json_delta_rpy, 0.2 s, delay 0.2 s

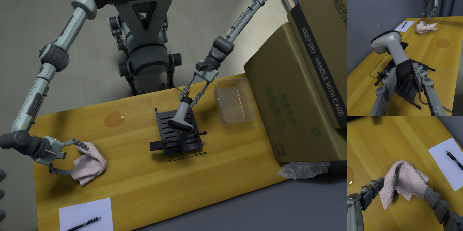R 760 -427 101, 31 31 -90, 71 -70 0, 100. L 641 64 188, 53 -62 -58, -79 -61 -7, 39. Camera 854 -126 886, -22 16 -96, 26 96 10

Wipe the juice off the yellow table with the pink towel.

{"right": {"position": {"x": 3.3, "y": 3.0, "z": -20.1}}, "left": {"grip": 0.26}}
